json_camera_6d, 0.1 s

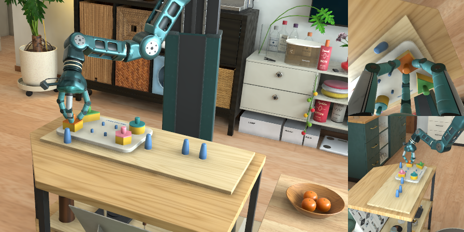R -342 1 1462, -7 93 37, 0 -37 93, 30, tips 0 -23 152, 21 12 152, -20 11 153. Base. Camera 647, 7 -92 -38
{"arm": {"position": [-0.342, 0.001, 1.462], "rotation": [-0.998, -0.060, -0.027, -0.003, -0.374, 0.927], "gripper": 0.030, "thumb": [0.000, -0.023, 0.152], "index": [0.021, 0.012, 0.152], "middle": [-0.020, 0.011, 0.153]}, "base": [0.000, 0.000, 0.000]}

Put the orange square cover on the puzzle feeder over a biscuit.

{"arm": {"position": [-0.341, -0.015, 1.455], "rotation": [-0.998, -0.060, -0.027, -0.003, -0.374, 0.927], "gripper": 0.032, "thumb": [0.000, -0.024, 0.153], "index": [0.022, 0.012, 0.153], "middle": [-0.021, 0.011, 0.152]}, "base": [0.000, 0.000, 0.000]}
